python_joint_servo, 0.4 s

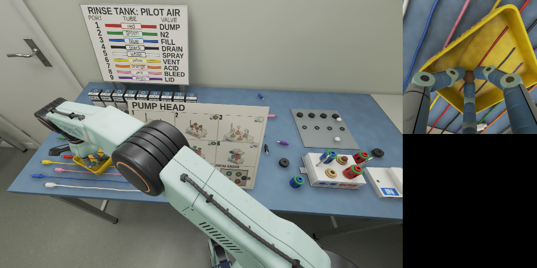R joints -50 57 45 -8 68 63, 434 531 25, 5 5 -100, 98 -20 3, 14, tips 0 -16 146, 13 7 147, -13 7 146. Torso joints 220. Base. Head -10 53. Camera 48 197 610, 59 -11 -80, -17 -98 0
arm.servo_j([-0.865, 0.989, 0.788, -0.141, 1.184, 1.099])
arm.gripper.move(0.014)
arm.move_thumb(0.000, -0.016, 0.146)
arm.move_index(0.013, 0.007, 0.147)
arm.move_middle(-0.013, 0.007, 0.146)
torso.move(0.220)
base.move(0.000, 0.000, 0.000)
head.move(-0.176, 0.926)

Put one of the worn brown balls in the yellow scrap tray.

arm.gripper.move(0.016)
arm.move_thumb(0.000, -0.018, 0.146)
arm.move_index(0.015, 0.008, 0.147)
arm.move_middle(-0.015, 0.008, 0.146)
